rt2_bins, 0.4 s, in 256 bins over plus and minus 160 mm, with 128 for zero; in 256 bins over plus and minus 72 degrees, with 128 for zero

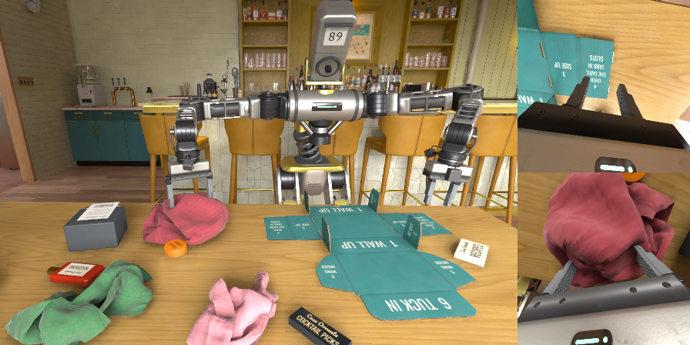R 397 -483 83, 0 0 -100, 41 -91 0, 104. L 425 272 74, -2 -10 -99, 14 98 -10, 50. Base. Camera 1191 -316 402, -96 5 -28, 5 100 0

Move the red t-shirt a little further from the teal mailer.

0 128 128 126 128 128 128 38 128 128 128 128 128 128 139 128 128 128
